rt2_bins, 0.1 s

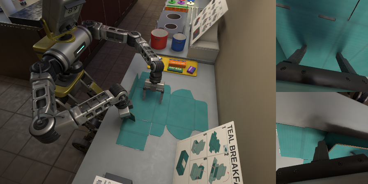R 435 -209 57, 8 14 -99, -48 87 8, 0. L 536 -36 17, 1 -35 -94, 100 1 0, 90. Base. Camera 616 -636 753, -18 64 -74, 96 27 0

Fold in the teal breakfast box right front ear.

0 128 136 128 129 131 114 255 128 128 128 128 128 128 46 128 128 128
